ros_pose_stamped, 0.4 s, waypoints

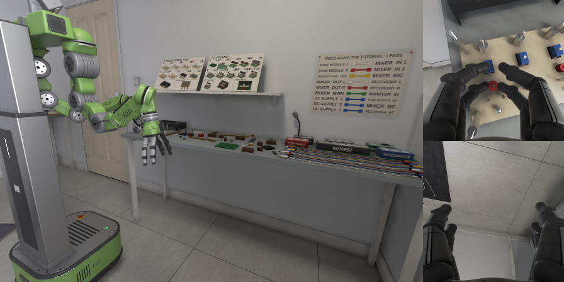R 63 -649 841, -1 -20 -98, 98 21 -5, 126, tips 18 -74 147, 18 74 147, -18 74 147, -18 -74 147. L 640 -4 831, 56 -15 -82, -27 -96 0, 13, tips 18 14 147, 18 -14 146, -18 -15 147, -18 14 146. Base. Camera -546 -1176 1107, 88 41 -24, 43 -90 2
right_pose: {position: {x: 0.0635, y: -0.6492, z: 0.8408}, orientation: {x: 0.623, y: 0.775, z: -0.082, w: 0.062}}
right_gripper: {position: 0.1261}
right_thumb: {thumb_x: 0.0184, thumb_y: -0.0738, thumb_z: 0.1467}
right_index: {index_x: 0.0184, index_y: 0.0737, index_z: 0.1467}
right_middle: {middle_x: -0.0184, middle_y: 0.0737, middle_z: 0.1467}
right_ring: {ring_x: -0.0184, ring_y: -0.0737, ring_z: 0.1467}
left_pose: {position: {x: 0.6405, y: -0.0042, z: 0.8309}, orientation: {x: 0.944, y: -0.129, z: 0.300, w: 0.040}}
left_gripper: {position: 0.0126}
left_thumb: {thumb_x: 0.0184, thumb_y: 0.0144, thumb_z: 0.1465}
left_index: {index_x: 0.0184, index_y: -0.0142, index_z: 0.1464}
left_middle: {middle_x: -0.0184, middle_y: -0.0150, middle_z: 0.1468}
left_ring: {ring_x: -0.0184, ring_y: 0.0141, ring_z: 0.1460}
base: {forward: 0.0000, left: 0.0000, turn_left: 0.000}

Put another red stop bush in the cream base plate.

right_pose: {position: {x: 0.0634, y: -0.6489, z: 0.8410}, orientation: {x: 0.623, y: 0.775, z: -0.082, w: 0.062}}
right_index: {index_x: 0.0184, index_y: 0.0736, index_z: 0.1467}
right_middle: {middle_x: -0.0184, middle_y: 0.0736, middle_z: 0.1467}
right_ring: {ring_x: -0.0184, ring_y: -0.0736, ring_z: 0.1467}
left_pose: {position: {x: 0.6427, y: -0.0030, z: 0.8253}, orientation: {x: 0.944, y: -0.129, z: 0.300, w: 0.040}}
left_gripper: {position: 0.0130}
left_thumb: {thumb_x: 0.0184, thumb_y: 0.0147, thumb_z: 0.1461}
left_index: {index_x: 0.0184, index_y: -0.0145, index_z: 0.1465}
left_middle: {middle_x: -0.0184, middle_y: -0.0090, middle_z: 0.1448}
left_ring: {ring_x: -0.0184, ring_y: 0.0091, ring_z: 0.1450}
base: {forward: 0.0001, left: -0.0001, turn_left: 0.000}
